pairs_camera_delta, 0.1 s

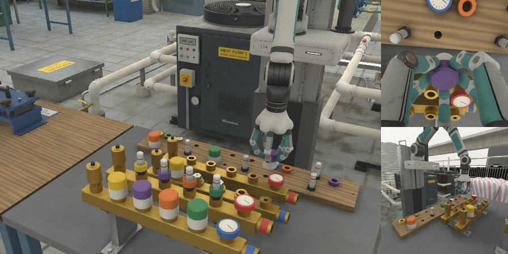R 242 82 1133, 0 89 45, 21 44 -87, 36, tips 0 -26 146, 24 -8 146, 15 20 147, -16 21 146, -25 -8 146. Base. Camera 712, 0 -89 -45

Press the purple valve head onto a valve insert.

position x=-45 y=-9 z=-21 rotation rx=+0.1 ry=-2.2 rz=-1.1 grip=-15 thumb thumb_x=+0 thumb_y=+15 thumb_z=-7 index index_x=-20 index_y=+7 index_z=-11 middle middle_x=-14 middle_y=-19 middle_z=-12 ring ring_x=+12 ring_y=-17 ring_z=-11 little little_x=+20 little_y=+7 little_z=-11 | base forward=+0 left=+0 turn_left=+0.0
